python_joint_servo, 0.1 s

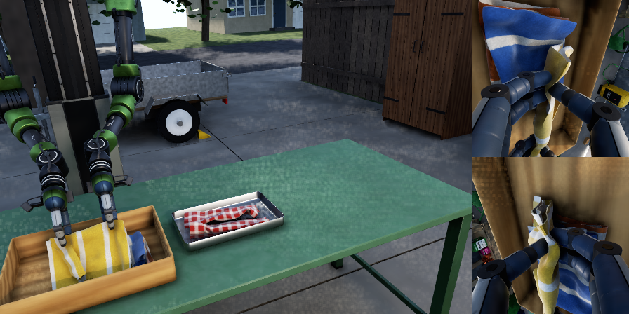R joints -21 4 68 -78 -20 -95, 607 -82 109, 49 0 -87, -87 0 -49, 0, tips 0 -8 142, 12 8 144, -12 8 145. L joints -26 6 69 -78 -26 -94, 610 46 126, 51 0 -86, 86 1 51, 0, tips 0 6 142, 12 -7 145, -12 -8 145. Torso joints 838. Base. Camera 1540 80 673, -86 33 -39, 37 93 -5
right.servo_j([-0.371, 0.072, 1.194, -1.358, -0.349, -1.662])
right.gripper.move(0.000)
right.move_thumb(0.000, -0.008, 0.142)
right.move_index(0.012, 0.008, 0.144)
right.move_middle(-0.012, 0.008, 0.145)
left.servo_j([-0.462, 0.098, 1.204, -1.358, -0.452, -1.641])
left.gripper.move(0.000)
left.move_thumb(0.000, 0.006, 0.142)
left.move_index(0.012, -0.007, 0.145)
left.move_middle(-0.012, -0.008, 0.145)
torso.move(0.838)
base.move(0.000, 0.000, 0.000)

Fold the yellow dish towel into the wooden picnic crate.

right.servo_j([-0.382, 0.065, 1.152, -1.327, -0.353, -1.669])
right.move_thumb(0.000, 0.001, 0.138)
right.move_index(0.012, 0.001, 0.141)
right.move_middle(-0.012, 0.000, 0.142)
left.servo_j([-0.474, 0.093, 1.161, -1.298, -0.458, -1.672])
left.move_thumb(0.000, -0.003, 0.138)
left.move_index(0.012, 0.002, 0.141)
left.move_middle(-0.012, 0.001, 0.141)
